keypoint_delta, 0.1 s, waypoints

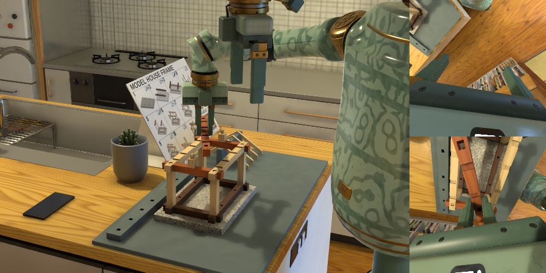R 3 488 1373, 0 100 0, 100 0 3, 17. L 70 250 924, 0 100 0, 21 0 -98, 110. Base. Camera 732, 0 34 94, 100 -1 0

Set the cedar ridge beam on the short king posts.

R507498530520501506484501493 L500500500501500500501500500 B500500500
